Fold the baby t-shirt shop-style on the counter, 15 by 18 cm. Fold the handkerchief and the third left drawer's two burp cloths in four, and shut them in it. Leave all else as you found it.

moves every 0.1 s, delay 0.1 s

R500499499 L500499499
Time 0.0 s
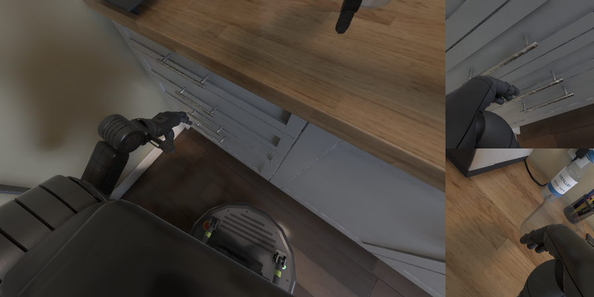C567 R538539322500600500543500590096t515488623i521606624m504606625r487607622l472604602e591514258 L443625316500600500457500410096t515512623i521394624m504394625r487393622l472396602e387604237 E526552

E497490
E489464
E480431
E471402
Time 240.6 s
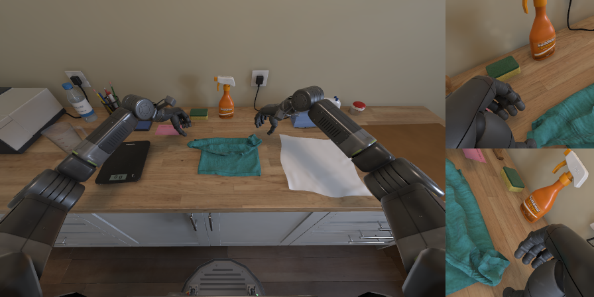C548 R541616384497600505436494577043t515518624i521576625m504576625r487576621l472578610e596583297 L459617384541591494486500401042t515482624i521425625m504425625r488424622l472423609e397588294 E500548

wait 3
R500498498
R499498498
hold
hold
R500499499
hold
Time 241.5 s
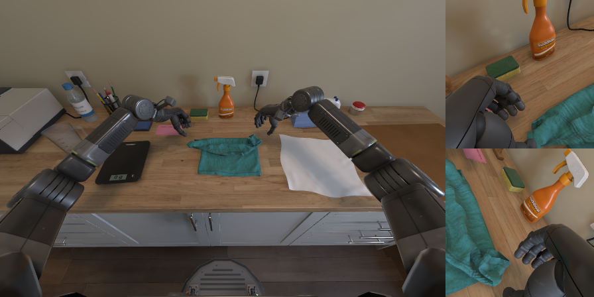C548 R541616383497600505436494576043t515518624i521576625m504576625r487576621l472578610e596583297 L459617384541591494486500401042t515482624i521425625m504425625r488424622l472423609e397588294 E500548

R500499498500501500500t500504500i500497501m500496500r500496500l500498500 L501499498t500497500i500503500m500503500r500504500l501503500
R499499495499503499500t500505500i500496501m500495500l500497500 L504499494501500502500t500496500i500504500m500504500l501504500
R497499490499505499500i500496500m500496500r500496500 L508499490501500504500t500499500i500499500m500499500
R496500485499508499500t500504499l500497500 L511500485501500506500t500494499i500502500m500501500
R495501481499510500500t500501500 L515501480501500508500t500498500m500502500
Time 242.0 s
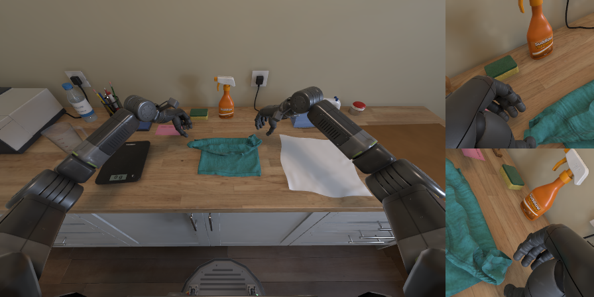C548 R540616381498600504440496580034t515522624i521572625m504571625r487572621l472575610e597583296 L461617381538592495486501401038t515479624i521427625m504427625r488428622l473426609e397589294 E500548

R494503478499512500500i500499500 L517503476501500509500t500495500m500502500
R494504476498513499500 L518504475501500510500t500502501i500499500
R492506475498513499500 L518506474501500511500t500498500i500501500m500501500
R492507475498513499500 L517507474501500511500t500502500i500500501
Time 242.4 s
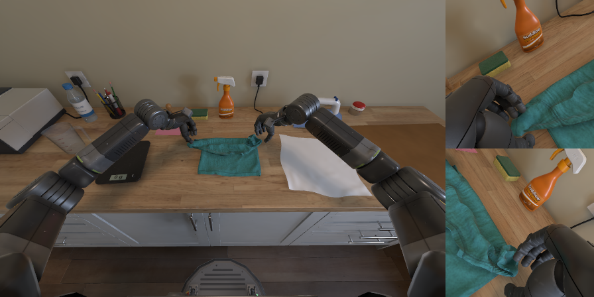C548 R537618371499600502456498590033t515523624i521571625m504571625r487571621l472574610e601586292 L468619371524597497486500401033t515476624i521429625m504429625r488428622l473426609e397590294 E500548

R493508474498513499500 L515508474501500510500i500501500
R493508472498513499500 L515508473501501510500
R492509470499513500500 L514508473501501509500m500499500
R491511468500513500500 L512509473501500507500
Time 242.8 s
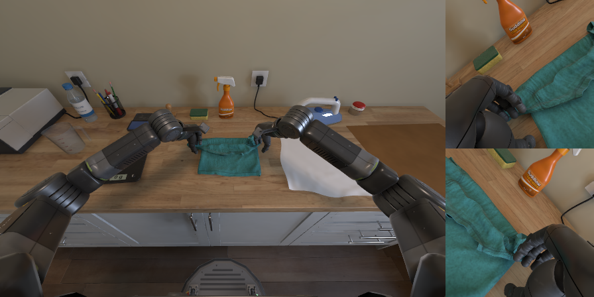C548 R535622362500600500471500596033t515523624i521571625m504571625r487571621l472574610e601589290 L472623362512599498486500401033t515477624i521430625m504430625r488428622l473426609e399592294 E500548

R491513468500514500500e499512492 L511512473501500506500
R491515472500513500500e497512494 L510515476501500506500
R493518479500510500500 L508518483500500506500e506506500
R496520487499507500500 L505519490500500504500
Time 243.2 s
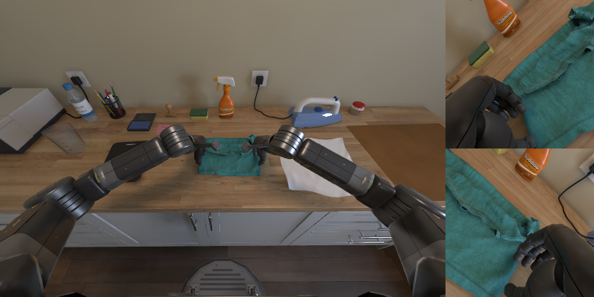C548 R532627351500600500489500599033t515523624i521571625m504571625r487571621l472574610e601594286 L476628353503600500486501401033t515478624i521430625m504429625r488428622l473426609e401595293 E500548

R498518494 L502516496500500502500
R499514497 L501513498
R499507498
L500501498
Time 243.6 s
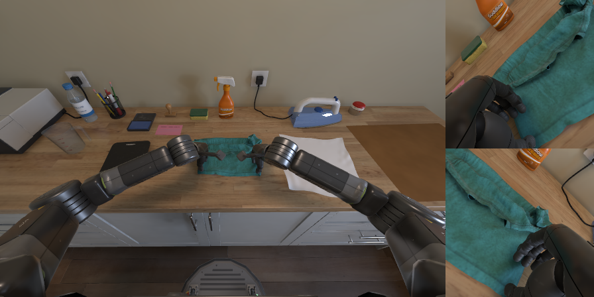C548 R531635348500600499493501600033t515523624i521571625m504571625r487571621l472573610e600598284 L477635351500600500486500401033t515478624i521430625m504429625r488428622l473426609e403597292 E500548

hold
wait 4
R500499500 L499498500
hold
hold
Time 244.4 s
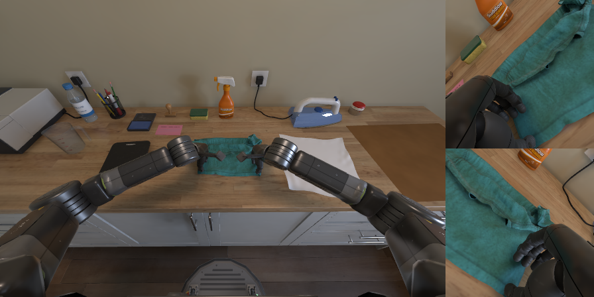C548 R531635349500600499493501600033t515523624i521571625m504571625r487571621l472574610e600598284 L477635351500600500486500401033t515478624i521430625m504429625r488428622l473426609e402597292 E500548

hold
L499501499
R500503500 L499504500
R500507500 L499508500
R500510500 L499510500
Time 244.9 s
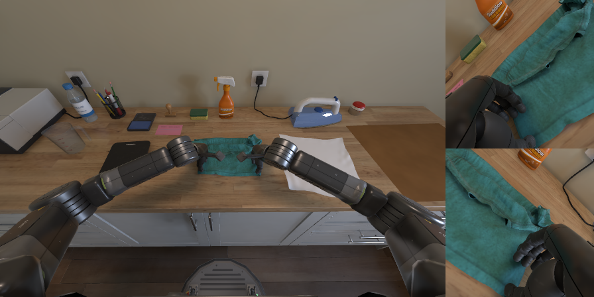C548 R531636349500600499493501600033t515523624i521571625m504571625r487571621l472574610e600598284 L477636352500600500486500401033t515478624i521430625m504429625r488428622l473426609e402598292 E500548

R500509500 L499510500
R499506500 L500506500i500499500
R499504499 L500504499t500496499i500501500m500501500r500505500l500505500
R500504499500501500500i500501500 Lt501490499i500504500m500502500
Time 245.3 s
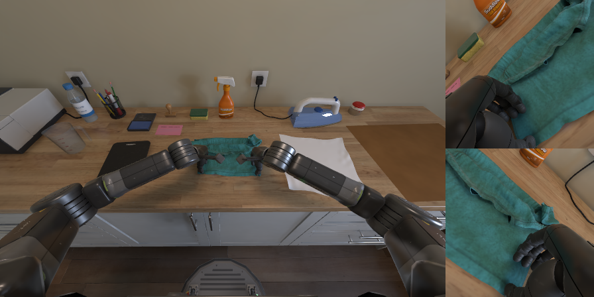C548 R531639350500600500493500600032t515523624i521570625m504570625r487571621l472574610e599599284 L477639352500600500486500401033t515477624i521430625m504429625r488429622l473428609e403599292 E500548

Rm500501500 L500503499t501485497i500506499m500503499
R500503499 Li500506499r500502500l500502500
Rt500499500 Lt500495499m500503500r500503500l500503500
Lt500503501i500501500m500501501r500503500
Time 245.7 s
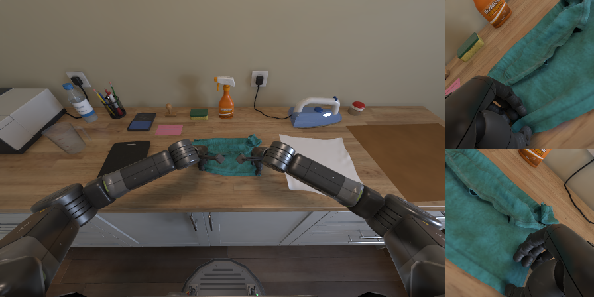C548 R531638350500600500494500600032t515523624i521570625m504570625r487571621l472573610e599599283 L477639352501600500486501401015t516464621i521435624m504432624r488434622l473432610e403599291 E500548

Lt500505502i500499501r500503500l500503500
Ri500502501 Lt500505502m500500501r500502500
Lr500502500l500502500
Rt501500501m500501501 Lt500503501l500502500
R500503499 Lr500502500
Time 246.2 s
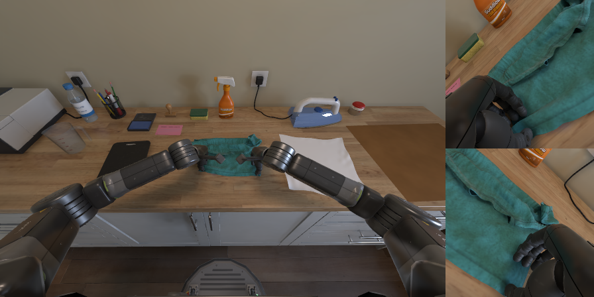C548 R531638350500600500494500600033t515523624i521570625m504571625r487571621l472574610e599599284 L477639352501600501486501401019t516468623i520435625m504434625r488438622l473436610e403599291 E500548

Ri500499500r500499500 Lm500501500
Rt501506500i500494500m500495500r500495500l500496500 Lt500496499i500503500m500502500
R500503499 Lt501489497i500506499m500504499
Rt500507500i500494500m500495500r500495500l500496500 Lt501483494i500510497m500505498l500501500
Rt500506500i500494500m500495500r500495500l500495500 Lt501485495m500505499r500501500l500502500
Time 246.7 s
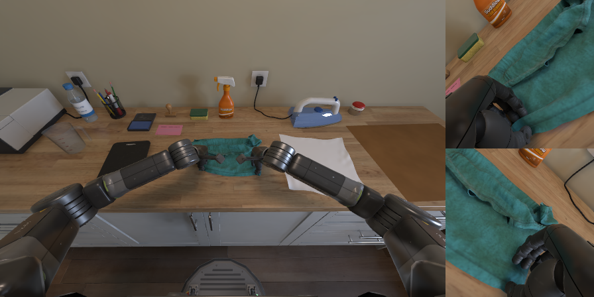C548 R531638350500600500494500600023t515527625i521565626m504566625r487566621l472570610e599599283 L477639352501600500486501401005t516459621i520441624m504438623r488439622l473437609e403599291 E500548

Rt500506500i500494500m500495500r500495500l500495500 Lt501491497i500506499r500502500
Rt500506500i500494500m500495500r500495500l500494500
R500502499t500506500i500493500m500495500r500495500l500494500 L499502499t501492497i500507498m500503500r500502500l500502500
Rt500507500i500493500m500495500r500495500l500494500 L499503499t501491497i500507498r500502500l500502500
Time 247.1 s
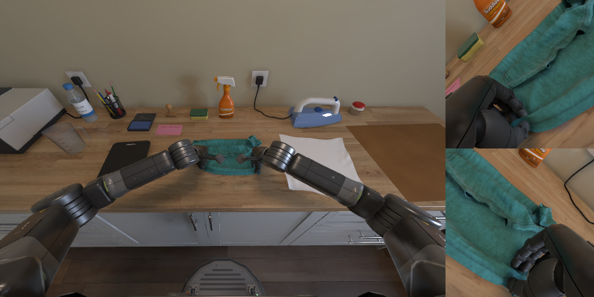C548 R531638350500600500494500600012t515533625i521559626m504561625r487561622l472564610e599599284 L477639352501600500486501401002t516457621i521442624m504440623r488441622l473439609e403599291 E500548

R500503499t500507499i500493499m500495500r500495500l500494500 Lm500504500r500502500l500502500
Rt500507499i500492499m500495500r500495500l501493499 Lt501490496i500508498r500502500l500502500
Rt500508499i500493498m500495500r500495500l501493499 Lt501489496
Rt501505500m500494500r500495500l500494500 Lm500503499r500502500l500502500
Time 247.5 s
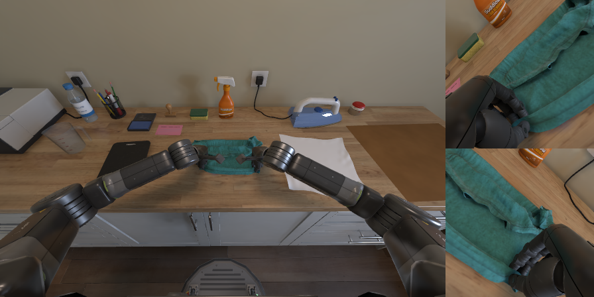C548 R531638350500600500494500600001t514538625i522552626m504554626r487554622l472554609e599599284 L477639352501600501486501401000t517458621i521442624m504442624r488444622l472442610e403599291 E500548

Rt501502499i499498499m500494499r500495500l500495500 L500503498i499509497
Rm500493499r500495500 Lt500488495m500504499
Rt501511496i499494498m501497498 Lr500501500l500501500
Rt502520493i499490496m501496497
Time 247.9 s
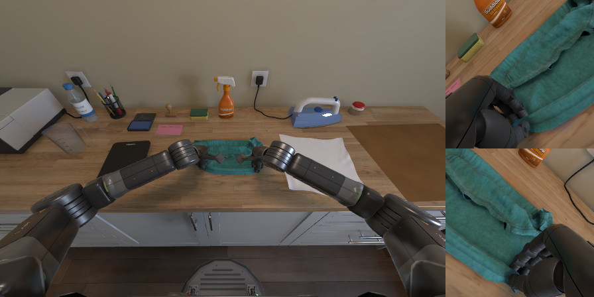C548 R531638350500600500494500600000t514537625i521552626m503550626r487548622l472549609e599599284 L477639352501600501486501401000t516457621i521442624m504443624r488445622l472443609e403599291 E500548

Rt503528490i499487495m501495497 L499502498
Ri499487495m500494497 Li500510497
Lr500501500l500501500
Rt503526489i498486494 L500503499t501487495
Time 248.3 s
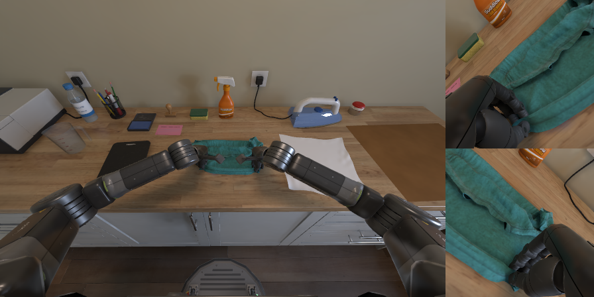C548 R531638350500600500494500600000t514540625i521553626m503551626r487547622l472549609e599599284 L477639352501600501486501401000t517458622i521443625m504443624r488446622l472444610e403599291 E500548

Lm500504499
hold
Ri499485494
Lt501486494i499510496r500501500l500501500
L500502499
hold
hold
L500503499
hold
hold
R501503499
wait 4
R502498501500499499500 L499497499
R503492503 L499491499499499501500
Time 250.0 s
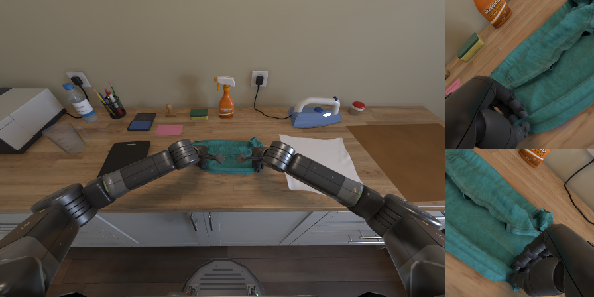C548 R531638350500600500493500600000t514540625i520553626m503551626r487547622l472549609e599599284 L477638352500600500486500401000t517457622i521443625m504444624r488447622l472446609e403599291 E500548

R503484505500498500500 L499482500500498501500
R502476507500497500500 L500475501500497500500
R502470507502497501500 L499469501502498499500
R501467507504498502500 L499466502504499498500
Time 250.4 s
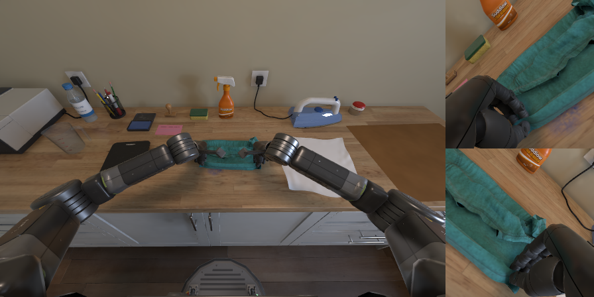C548 R532630352500600500490500599000t514540625i520553626m503551626r487547622l472549609e600596285 L476630352500600501489501401000t517457622i521443625m504444624r488447622l472446609e403596293 E500548

R500466507506499502500 L499465503505500497500
R500466507506500503500 L499467505506500497500
R500468506506500503500 L499469507506500497500
R500472505505500503500 L499473507505500498500e497489506
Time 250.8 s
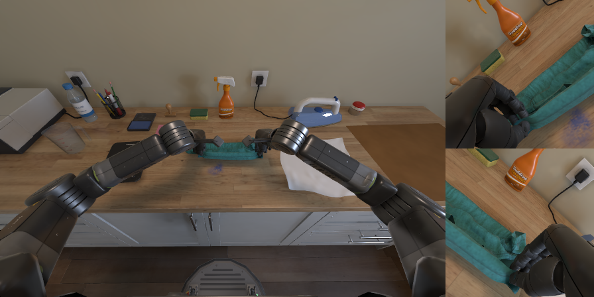C548 R532617356496600508489491599000t514540625i520553626m503551626r487547622l472549609e602592287 L477617355504600508489509401000t517457622i521443625m504444624r488447622l472446609e402593295 E500548

R500478503504500502500 L499478506504500498500
R500483502503500501500 L499484503503500499500m501504498
R500490500 L500491501
Re502496501 L500496500
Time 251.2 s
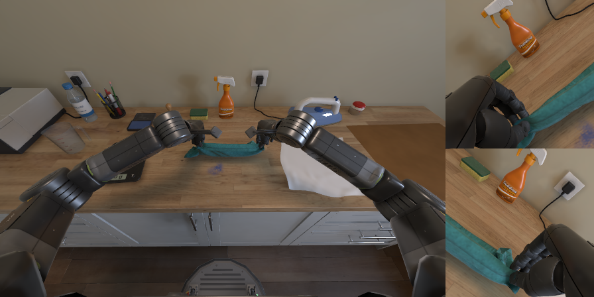C548 R532610357494599513490487599000t514540625i520553626m503551626r487547622l472549609e602590288 L476610357506599513489513401000t517457622i521443625m504444624r488447622l472446609e401590296 E500548

hold
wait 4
L500499498
hold
R499499499
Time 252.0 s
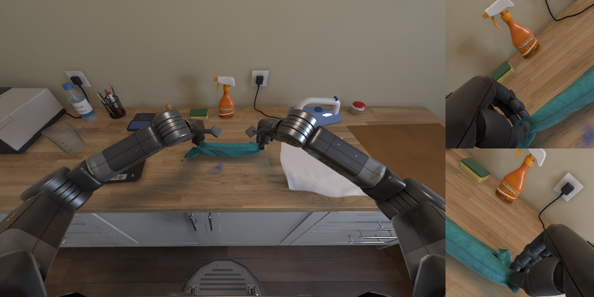C548 R532610357494599513490487599000t514540625i520553626m503551626r487547622l472549609e602590288 L476610357506599513489513401000t517457622i521443625m504444624r488447622l472446609e401590297 E500548

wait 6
R500494501501500501500 L499495501501500499500
R500488503503500501500 L499489503502500499500
R501481506504500502500 L499482506504500498500
R501477509505499502500 L499476509505500498500
